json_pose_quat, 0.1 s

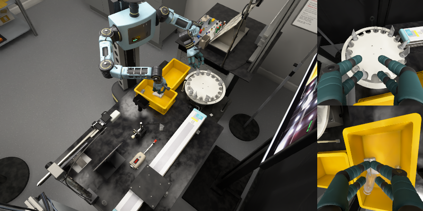R 529 -107 934, -3 25 -97, 19 -95 -25, 0, tips 18 -6 131, 19 7 131, -19 17 131, -19 -16 131. L 554 198 1018, 72 9 -69, 11 -99 -1, 30, tips 19 23 131, 19 -23 131, -19 -23 131, -19 23 131. Base. Camera 1170 -691 2110, -40 35 -85, 60 80 5
{"right": {"position": [0.529, -0.107, 0.934], "rotation": [0.129, -0.987, -0.097, 0.000], "gripper": 0.000, "thumb": [0.018, -0.006, 0.131], "index": [0.019, 0.007, 0.131], "middle": [-0.019, 0.017, 0.131], "ring": [-0.019, -0.016, 0.131]}, "left": {"position": [0.554, 0.198, 1.018], "rotation": [0.028, -0.917, -0.048, -0.394], "gripper": 0.030, "thumb": [0.019, 0.023, 0.131], "index": [0.019, -0.023, 0.131], "middle": [-0.019, -0.023, 0.131], "ring": [-0.019, 0.023, 0.131]}, "base": [0.000, 0.000, 0.000]}

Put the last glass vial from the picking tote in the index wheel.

{"right": {"position": [0.543, -0.067, 0.950], "rotation": [0.241, -0.970, -0.014, 0.038], "thumb": [0.018, -0.004, 0.130], "index": [0.019, 0.004, 0.129], "middle": [-0.019, 0.013, 0.129], "ring": [-0.019, -0.012, 0.130]}, "left": {"position": [0.537, 0.163, 1.036], "rotation": [0.011, -0.861, -0.092, -0.501], "gripper": 0.027, "thumb": [0.019, 0.020, 0.131], "index": [0.019, -0.020, 0.130], "middle": [-0.019, -0.019, 0.130], "ring": [-0.019, 0.019, 0.130]}}
